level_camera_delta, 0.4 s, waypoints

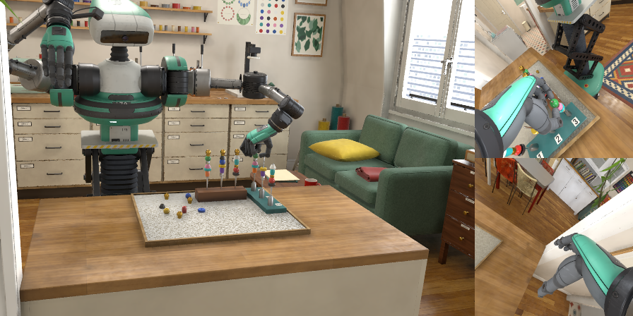R -437 139 1275, 0 100 0, 30 0 -95, 96, tips 15 -12 123, 21 106 124, 4 106 125, -13 107 122, -28 104 102. L 83 418 1630, -1 98 18, 100 0 3, 12, tips 18 -27 107, 18 -64 107, 7 -44 68, -10 -41 60, -21 -40 54. Base. Camera 563, 1 25 97, 100 -5 0

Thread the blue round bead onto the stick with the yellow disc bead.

R500500500500500500500 L499485499500501500504t499501500i499496500m500501505r500500503l500500502
